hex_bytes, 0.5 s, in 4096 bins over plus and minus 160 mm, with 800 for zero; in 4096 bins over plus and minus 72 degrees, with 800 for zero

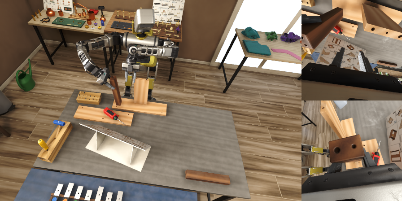R -196 899 849, 70 71 -8, -11 0 -99, 52. L -77 826 832, -5 93 -37, 99 0 -11, 42. Base. Camera 1921, 6 78 62, 100 -8 0

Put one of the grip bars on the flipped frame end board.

7E77E98027EB7798119F38008008008008008009EB800800800
